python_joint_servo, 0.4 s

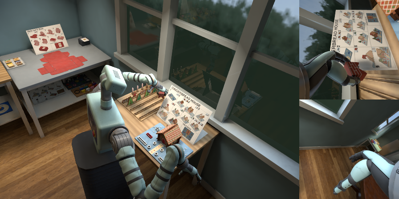R joints 0 62 45 130 155 164 152, 307 -517 278, 0 0 -100, 70 -71 0, 81, tips 13 -10 103, 18 89 104, 3 90 105. L joints 57 62 -39 113 78 -92 43, 536 232 219, 20 31 -93, -84 55 0, 41, tips 14 -11 105, 17 -65 105, 4 -65 106. Torso joints 292. Base. Camera -182 -951 1297, 35 68 -64, 91 -42 5
right.servo_j([0.002, 1.074, 0.792, 2.263, 2.707, 2.858, 2.654])
right.gripper.move(0.081)
right.move_thumb(0.013, -0.010, 0.103)
right.move_index(0.018, 0.089, 0.104)
right.move_middle(0.003, 0.090, 0.105)
left.servo_j([0.990, 1.076, -0.684, 1.965, 1.367, -1.605, 0.753])
left.gripper.move(0.041)
left.move_thumb(0.014, -0.011, 0.105)
left.move_index(0.017, -0.065, 0.105)
left.move_middle(0.004, -0.065, 0.106)
torso.move(0.292)
base.move(0.000, 0.000, 0.000)

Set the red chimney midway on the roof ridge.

right.servo_j([0.001, 1.073, 0.793, 2.263, 2.708, 2.858, 2.653])
left.servo_j([1.114, 0.891, -0.754, 1.925, 1.399, -1.589, 0.602])
left.gripper.move(0.026)
left.move_thumb(0.014, -0.023, 0.104)
left.move_index(0.018, -0.058, 0.104)
left.move_middle(0.004, -0.060, 0.105)
